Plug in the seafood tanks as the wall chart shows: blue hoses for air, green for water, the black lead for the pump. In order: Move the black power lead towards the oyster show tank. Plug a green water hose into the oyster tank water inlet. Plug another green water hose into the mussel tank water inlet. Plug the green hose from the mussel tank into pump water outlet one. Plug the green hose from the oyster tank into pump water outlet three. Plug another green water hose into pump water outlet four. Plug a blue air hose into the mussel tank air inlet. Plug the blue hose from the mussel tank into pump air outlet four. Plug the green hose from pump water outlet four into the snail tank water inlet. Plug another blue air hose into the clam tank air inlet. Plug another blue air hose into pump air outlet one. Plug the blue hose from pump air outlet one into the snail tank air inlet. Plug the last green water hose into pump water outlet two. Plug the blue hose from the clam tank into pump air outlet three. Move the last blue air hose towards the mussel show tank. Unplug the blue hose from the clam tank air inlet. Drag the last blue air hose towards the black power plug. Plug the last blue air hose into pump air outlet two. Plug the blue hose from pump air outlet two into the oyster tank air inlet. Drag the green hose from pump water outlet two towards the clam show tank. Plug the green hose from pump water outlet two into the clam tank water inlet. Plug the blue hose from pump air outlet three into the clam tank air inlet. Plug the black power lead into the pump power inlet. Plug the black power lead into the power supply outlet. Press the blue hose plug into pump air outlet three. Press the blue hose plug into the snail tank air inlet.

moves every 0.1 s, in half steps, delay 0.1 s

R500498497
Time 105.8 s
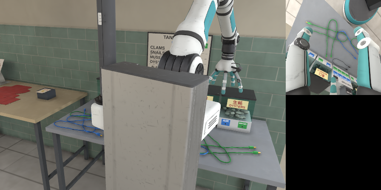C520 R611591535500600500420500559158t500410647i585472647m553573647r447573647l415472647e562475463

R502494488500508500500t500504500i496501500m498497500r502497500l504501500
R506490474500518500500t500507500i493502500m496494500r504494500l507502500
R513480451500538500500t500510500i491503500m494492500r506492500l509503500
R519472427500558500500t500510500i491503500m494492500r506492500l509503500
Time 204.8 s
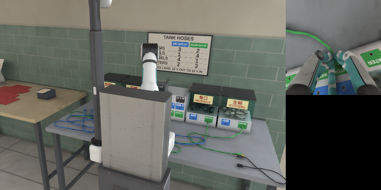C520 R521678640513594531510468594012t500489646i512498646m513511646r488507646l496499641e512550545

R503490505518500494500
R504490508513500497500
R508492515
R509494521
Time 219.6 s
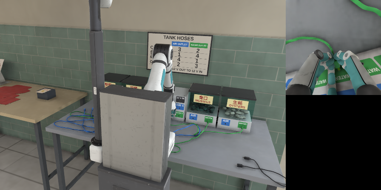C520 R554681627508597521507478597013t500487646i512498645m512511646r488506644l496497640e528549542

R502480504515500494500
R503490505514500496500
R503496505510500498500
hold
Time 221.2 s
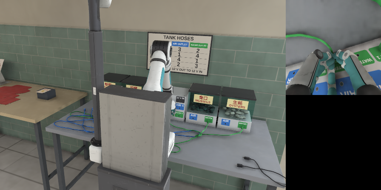C520 R554677629515590540505459591010t500486646i512495645m513506645r489504643l498496639e526545538

Rt500508496i491504495m491498496r509500498l495502504
Rt500506497i495503497m493501498r507504500l491501506
Ri494504496m493500498r507503499l492501505
Rm495498498r506501498
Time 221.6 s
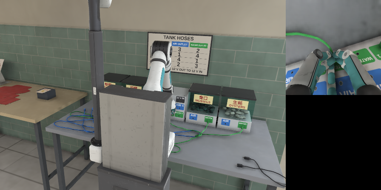C520 R555677631515590540505458591013t500483647i513494646m512507644r488505644l499497639e526546539

R505496507t500504497i498503497m497502499r504504499l489499504
R501496498t500493499i509500500m504510502r498513502l479496507
R501496496t500485499i517496500m509517502r491518502l473494506
R500498494t500484500i518495501m509518502r490519502l476494505
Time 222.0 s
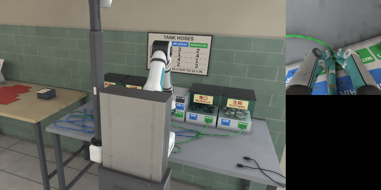C520 R555677630516589542505457590019t500480646i517494645m513512645r489510644l486494644e526545538

R496494492t500485500m505513501r489521502
R496488489t500490500r491519501
R496482486496498502500i502499500m500502500r492518502
R496478486490498502500r493516503
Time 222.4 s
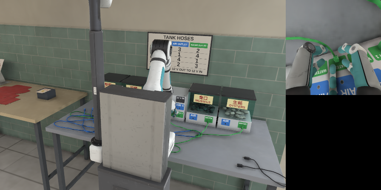C520 R554676627516589542505457590051t500463646i532489647m520527647r481524644l468489647e525544536

R493468484485500506500r495513502
R489458483481500507500t500502501r496510502
R487458484481500507500t500504501r498505501
R491464489485500506500t500504500r502495500
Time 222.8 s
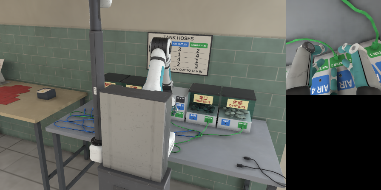C520 R552669624512594531506468594061t500462647i532489646m520527647r476538647l467489647e524541533

R495480493491500505500r504491500
R498492496r504491500
Rt500501500
Rr502497499
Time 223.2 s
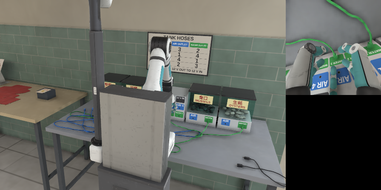C520 R551666623510596526507473596054t500465646i532489646m520527647r479530647l467489647e523540531

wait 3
R503498497
hold
R503498497
hold
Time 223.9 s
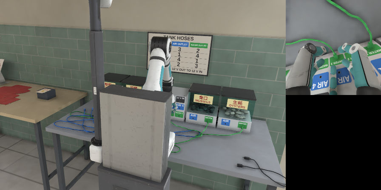C520 R551666623510596526507473596052t500466647i532489646m520527647r480528646l467489647e524540531

hold
R489500488498492499500
R471502476497482495500
R445502459492468494500
R426506446488456493500
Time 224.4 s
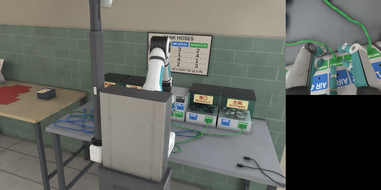C520 R548666620510596525500475597052t500466647i532489646m520527647r480528646l467489647e522539530

R415508437486448491500
R409508431486444491500
R406508429485442493500
R406510429485442496500
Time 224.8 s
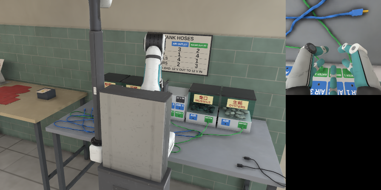C520 R529668607508598519463485592052t500466647i532489646m520527647r480528646l467489647e515535524

R407510430484442497500
R407510430486440498500
R406508429486440498500
R404508430487442500500
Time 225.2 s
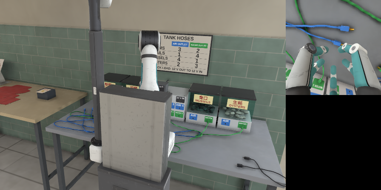C520 R508671592505599511426496567052t500466647i532489646m520527647r480528646l467489647e509532518

R407512433487444503500
R413514435487446503500
R419516440490450502500
R429514448495456503500
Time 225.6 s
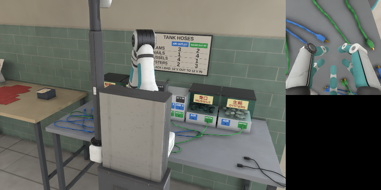C520 R490673579502600504406501535052t500466647i532489646m520527647r480528646l467489647e502531514

R450512460496466502500
R468508476497478503500
R485504487
R497500495499498502500
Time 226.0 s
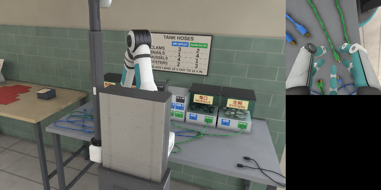C520 R476677569501600501400501504052t500466647i532489646m520527647r480528646l467489647e498531513

hold
hold
hold
R502510504500498500500t500502500i499501500m499498500r500499500l503501500
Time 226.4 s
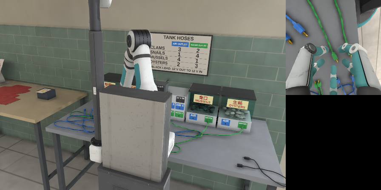C520 R475677569500600500400500503052t500466647i532489646m520527647r480528646l467489647e498531513

R502526510500496500500t500505500i496502500m497496500r502496500l506502500
R501538511500494500500t500505500m497496500
R499542510t500504500i496501500m498497500r503497500
R502532504502498501500t500503499i497501499m498496498r502498499l505502498
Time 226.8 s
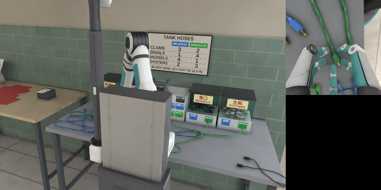C520 R475683571500600500400500500043t500471647i529491646m517524647r482524646l472491647e496534519

R503518500t500508497i490503496m493491495r506492496l511504495
R501506498t500500501i499500500m500499500r501499500l499500500
Rt500498501m501502501l496499501
Rm503505503r498503502
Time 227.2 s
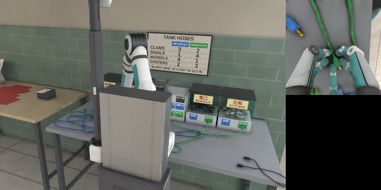C520 R475687571500600500400500499034t500475646i524492645m515519645r485521645l477493645e494536524

Rt500500501i501500501m500501501r499501501l500500501
Rt500505501i496501501m497497501r502497501l505501501
Rt500509500i493502500m495494500r504494500l508503500
Rt500511500i490503500m494491500r506492500l510503500
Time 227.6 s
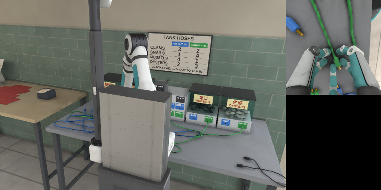C520 R476687571500600500400500500034t500476647i525492647m515521647r484521647l476492647e495536523

Rt500506500i489504500m500499500r507491500l511504500
R503502497t500506500i495502500l505502500
Rt500505499i497501499m500503499l505502499
Rt500504498i494502497m494495497r505496497l505501497
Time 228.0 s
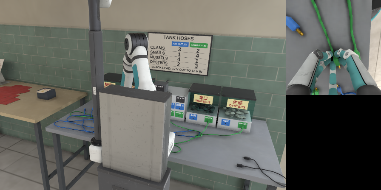C520 R475687571500600501400500499022t500485648i517495648m515518647r488513648l486496647e495536523

Rt500510494i484504492m488486493r510489492l514504492
Rt500515490i477506486m484480487r514483486l519506487
Rt500516490i476506485m484480486r516483485l518506487
Rt500511493i481504488m487486489r514488489l513505491
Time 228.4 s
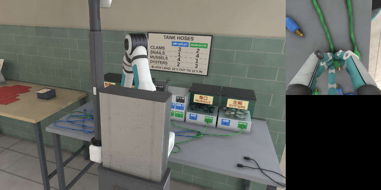C520 R476687571500600500400500499012t500489645i513499645m513512645r488508645l494498643e495536523

Rt500508495i485502492m489490492r512492492l509503495
hold
hold
Rt500510494i484503490m488489491r513491491l510504493
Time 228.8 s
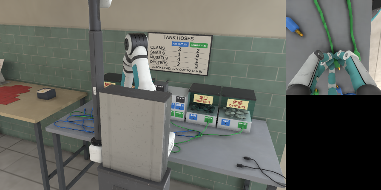C520 R475687571500600500400500499013t500489645i513498646m512512645r488508645l494497643e494536524

R501496498t500509495i485502491m489490492r513491492l509504494
R501490498
R501478498500502500500
R504454501500506500500
R508432506500512500500
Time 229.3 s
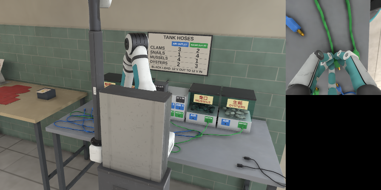C520 R475685571500600500400500500013t500489645i513498645m512512645r488508646l494498643e495535522

R511410512500522500500i484503491m488489492r513490491l510504494
R519398518500532500500t500511493i482503489m487487490r515489489l512505492
R536394520500538500500t500513492i480504487m486485488r516487487l514505490
R553400521500540500500i479504486m485484487r517486486l515505489
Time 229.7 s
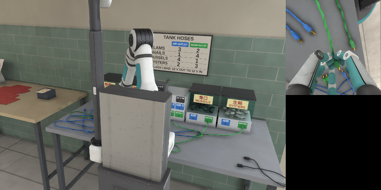C520 R478667574500600501401500516013t500489645i513498646m512512646r488508646l494498643e501529508

R573410519500540500500
R587418518500540500500
R595428517501540498500t500511493i481504488m486486489r515488488l513505491
R601440519503540497500t500513492i479504487m485485488r516486487l515505490
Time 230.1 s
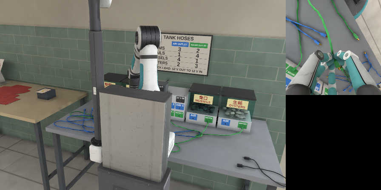C520 R493647578499600501411499545012t500489645i513498645m512512645r488508645l494498643e508526495

R606462523505540497500t500511494i482503489m487487490r514489489l512504492
R612482526507540498500t500509495i484503491m488489492r513491491l510504494
R616496529507540498500t500511494i482503489m487487490r515489490l512504492
R618506531507540498500t500510494i483503490m488488491r514490491l510504493
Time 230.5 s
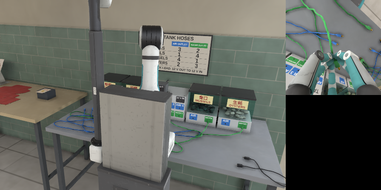C520 R515638583501600505428497570012t500489645i513498646m513512646r488508645l494498643e510526492

R614516533510540498500t500511493i481503488m486486489r515488489l512504491
R606528532510538498500t500513492i479504487m485485488r516486487l514505490
R591548532508538499500i478504486m485484487r517485486l515505489
R575566535508538499500
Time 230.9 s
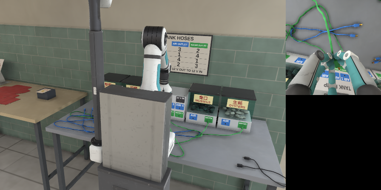C520 R540641591503599510452493588012t500489645i513498646m512512646r488508646l494498643e515527500

R564582536510538501500r517486486
R559588536510536501500
R556590536509534502500
R550586537510534503500
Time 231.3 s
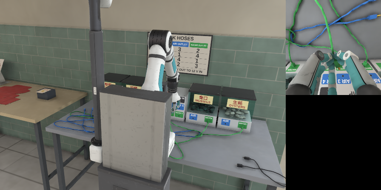C520 R555658599505599515479487597012t500489645i513498646m512512646r488508646l494498643e523532515

R542578537509530502500
R533566535507524501500
R521554534507518501500
R513542532506510500500
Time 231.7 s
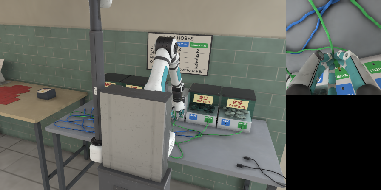C520 R565675607507598518502482598012t500489645i513498646m513512646r488508646l494498643e531541530

R506528524
R504516514503500500500t500511493i481504489m486487489r515488489l512504492
R502506507t500509495i483503491m488489491r513490491l510504494
Ri484503491m488489492r513491491l509503494
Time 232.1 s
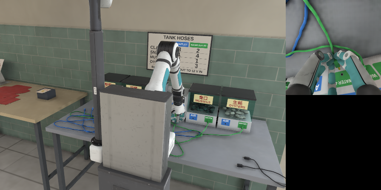C520 R567681612508598520506479598012t500489645i513498646m513512646r488508646l495498643e534546536

hold
hold
hold
R506492515502508501500
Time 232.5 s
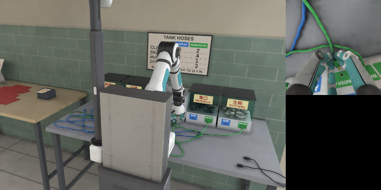C520 R568682613508598521506479598013t500489646i513498646m513512646r488508646l494498643e534546536

R510488535504514501500
R511494533
R508500522
R505502512500502500500
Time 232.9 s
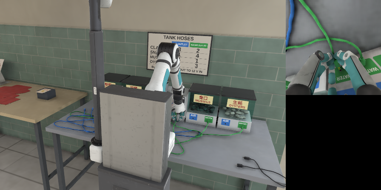C520 R569681619509597522512477597013t500489646i513498646m513512646r488508646l494498643e534548538

R505500509t500510494i483503489m487488490r514489490l511504493
R503494505503500500500i484503490m488489491r513490491l510504494
R502484501507500498500
R503480500511500496500i483503490m487488490r514490490l511504493
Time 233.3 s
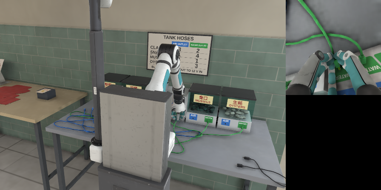C520 R570681621509597522513477596012t500489646i513498646m513512646r488508646l495498643e535549540

R502480501515500494500t500512493i481504488m486486489r515488489l513504491
R502484504515500494500t500513492i479505486m484485487r516486487l514505489
R503490505514500496500t500514491i478505485m484484486r517485486l515506489
R503494505508500496500
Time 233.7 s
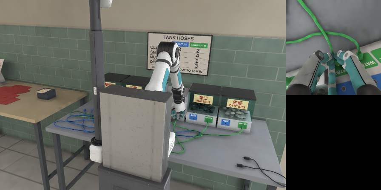C520 R570678621511595529512470595012t500489646i513498646m513511646r488508646l495498643e534546537

R505492504505500497500
hold
hold
R503490505511500496500
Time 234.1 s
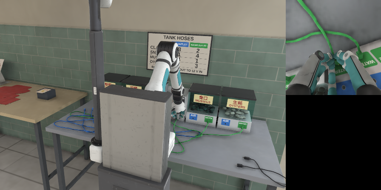C520 R570678621513594532511466593011t500489645i513498646m513511646r488507646l496498643e533546536

R503488505521500494500
R503490505518500494500l514505490
R506492508512500495500
R508494515i479505486m485487488r516486487l513504491
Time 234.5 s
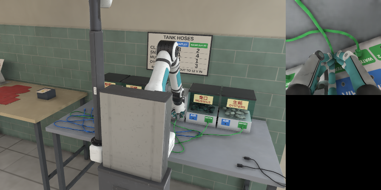C520 R570677622516590541510458590010t500489645i512498646m512510645r489507646l497499642e533545535

R510494522t500513492l511505491
R511494525t500511494i482505488m487489490r514489489l509505493
R512494526t500512492i480505487m486489489r515489488l510506491
Rt500511494i483505489m488491491r514491490l509505493
